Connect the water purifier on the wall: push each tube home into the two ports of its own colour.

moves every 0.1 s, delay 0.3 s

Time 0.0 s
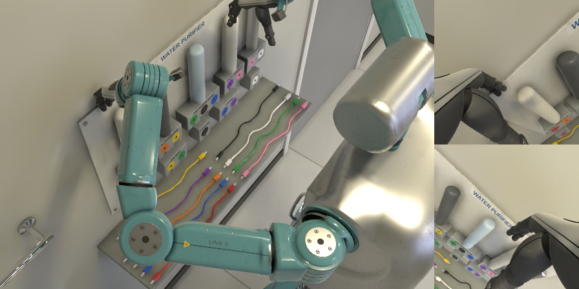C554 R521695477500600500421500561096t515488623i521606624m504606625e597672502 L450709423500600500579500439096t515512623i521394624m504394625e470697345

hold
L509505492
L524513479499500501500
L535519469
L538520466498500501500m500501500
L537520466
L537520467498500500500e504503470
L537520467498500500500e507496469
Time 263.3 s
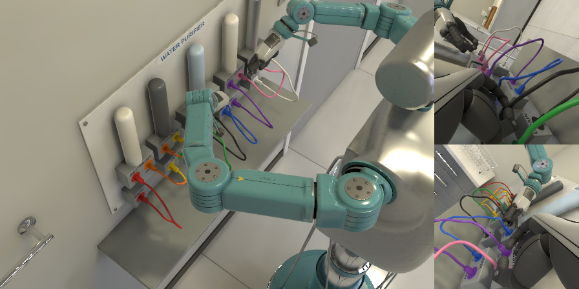C554 R531769516469595502433479429006t518532606i518563608m506543574e630738538 L496781483474595519441500419000t518462606i520447608m507455562e496722387

hold
hold
L489498505
L494498503
L498499500
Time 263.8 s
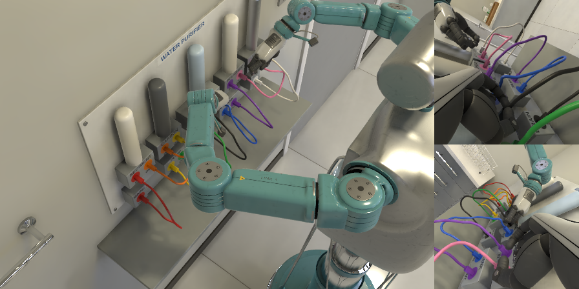C554 R531769516469595502433479429006t518532606i518563608m506543574e630738538 L496781483473595519443500418000t519462606i520447608m507455562e496722387

L502499498
L503499498
hold
L502500499
hold
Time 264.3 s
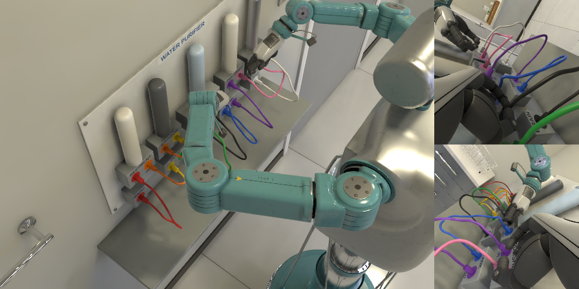C554 R530770517469595502433479429006t518532606i518563608m506543574e630738538 L496781483472594520443500418000t518461606i520447608m507455562e496721385

Li503514490
R504500496i500499500 Lt501487492i502512491m500500501
R512499490t500504498i501494498m500500498 L501500499t501495496i501504496m500501505
R518499486t500501499i500498499m499500500 L501500500t500504499i499494498m500501508
R519499486t501506498i501494497m500500498 L500500500t500507500i499491499m500502509
R519499486t500499501i500502501m500500501 L502497499t500508501i498491500m500501508
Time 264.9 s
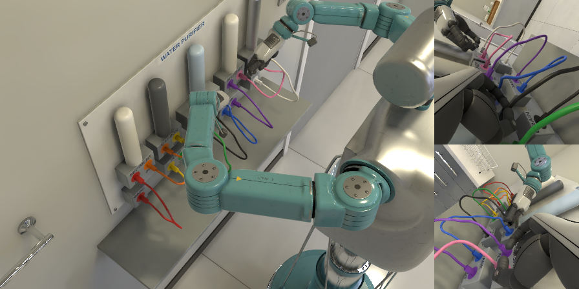C554 R531770516469595502433480429006t518532606i518563608m506543574e630738538 L497781483472594519444500417000t518461607i519447608m507455563e496721385

R519499486 L504493497t500506501i499494501m500501504
R518499486 L507490495t500501500i500499500m499500502
R518499485t500498501e516493503 L510488492i500501500
R519499485e516494502 L518489486e497487487
R519498486 L528493479
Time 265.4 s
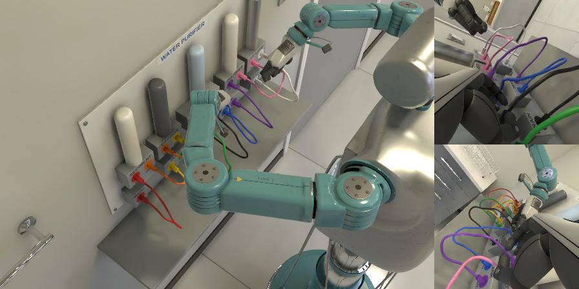C554 R541769508469595502433480429003t518534606i518561607m506543574e639737539 L498779482472594520443500418007t518469607i518437608m507457574e496720384

R519499486 L535497473
R518499485 L538499471
R518499485 L538499471
R518500486 L538498471
R519500486 L538498471
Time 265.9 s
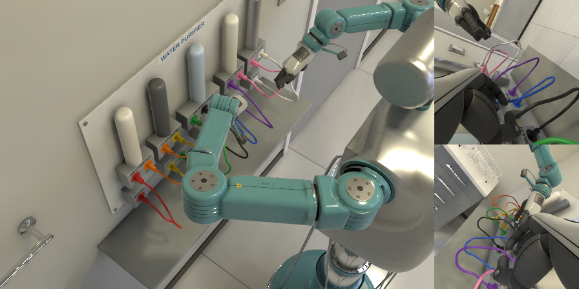C554 R551769501469595502433480429005t518533606i518561608m506543574e648735540 L511775472472594520443500418006t518468606i518438608m506457574e494715376

R519499485 L538499471
R514499489 L530499477e501502492
R507499495 L515499489
L503500498
hold
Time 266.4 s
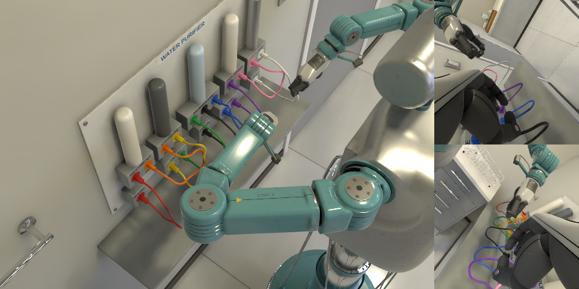C554 R561768493469595502433480429005t518533606i518561608m506543574e656733539 L532774456472594520443500418006t518468606i518438608m506457574e494717366

hold
hold
hold
hold
hold
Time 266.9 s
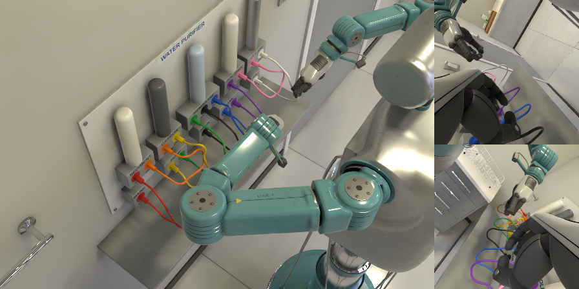C554 R562768493469595502433480429005t518533606i518561608m506543574e657733539 L533774455472594519443500418006t518468606i518438608m506457574e494717366

hold
hold
hold
hold
hold
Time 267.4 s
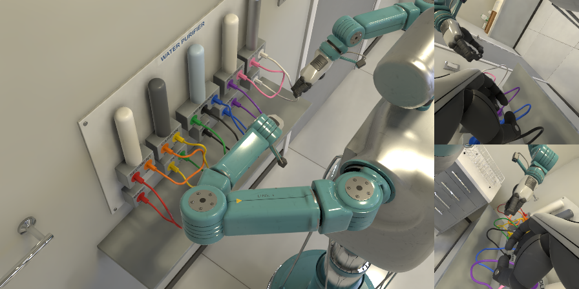C554 R562768493469595502433480429005t518533606i518561608m506543574e656733539 L533774455472594519443500418006t518468606i518438608m506457574e494717366

hold
hold
hold
hold
hold
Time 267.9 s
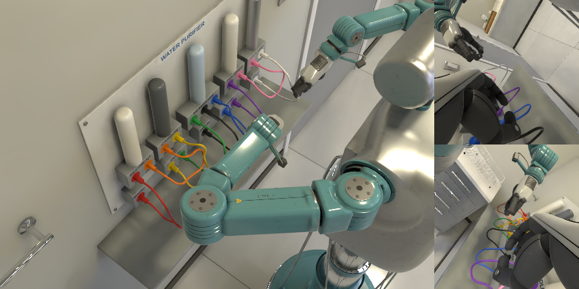C554 R562768493469595502433480429005t518533606i518561608m506543574e656733539 L533774455472594519443500418006t518468606i518438608m506457574e494717366

done
